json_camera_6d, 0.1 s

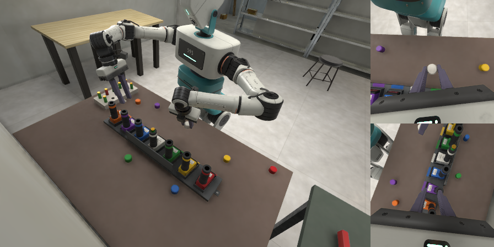R -282 -118 854, 18 79 58, -45 59 -67, 36. L 11 3 895, 10 38 92, 90 36 -25, 33. Base. Camera 747, 9 -71 -70
{"right": {"position": [-0.282, -0.118, 0.854], "rotation": [0.873, 0.139, -0.467, -0.451, 0.593, -0.667], "gripper": 0.036}, "left": {"position": [0.011, 0.003, 0.895], "rotation": [0.424, -0.851, 0.310, 0.900, 0.358, -0.247], "gripper": 0.033}, "base": [0.000, 0.000, 0.000]}

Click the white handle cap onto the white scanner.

{"right": {"position": [-0.323, -0.148, 0.881], "rotation": [0.927, 0.101, -0.362, -0.339, 0.637, -0.692], "gripper": 0.036}, "left": {"position": [-0.018, -0.002, 0.864], "rotation": [0.369, -0.869, 0.329, 0.927, 0.319, -0.195], "gripper": 0.000}, "base": [0.000, 0.000, 0.000]}
